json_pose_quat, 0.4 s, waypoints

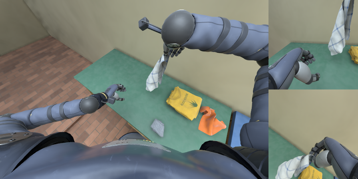R 498 -133 1252, 21 -5 -98, 86 -47 21, 0, tips 16 42 123, 21 57 125, 4 56 124, -12 52 122, -28 54 109. L 387 86 1033, 16 -52 -84, -98 1 -19, 42, tips 15 -18 124, 21 -75 125, 4 -75 125, -13 -76 122, -28 -78 109. Base. Head 3 58. Camera 119 3 1528, 53 3 -85, 5 -100 0
{"right": {"position": [0.498, -0.133, 1.252], "rotation": [0.076, 0.853, 0.511, 0.076], "gripper": 0.000, "thumb": [0.016, 0.042, 0.123], "index": [0.021, 0.057, 0.125], "middle": [0.004, 0.056, 0.124], "ring": [-0.012, 0.052, 0.122], "little": [-0.028, 0.054, 0.109]}, "left": {"position": [0.387, 0.086, 1.033], "rotation": [0.123, 0.656, -0.700, 0.253], "gripper": 0.042, "thumb": [0.015, -0.018, 0.124], "index": [0.021, -0.075, 0.125], "middle": [0.004, -0.075, 0.125], "ring": [-0.013, -0.076, 0.122], "little": [-0.028, -0.078, 0.109]}, "base": [0.000, 0.000, 0.000], "head": [0.052, 1.014]}

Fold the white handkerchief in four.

{"right": {"position": [0.514, -0.112, 1.253], "rotation": [0.072, 0.917, 0.390, 0.047], "thumb": [0.016, 0.051, 0.119], "index": [0.021, 0.050, 0.123], "middle": [0.004, 0.055, 0.123]}, "left": {"position": [0.402, 0.080, 1.056], "rotation": [0.156, 0.724, -0.615, 0.272], "gripper": 0.041, "ring": [-0.013, -0.075, 0.122]}, "head": [0.049, 1.014]}
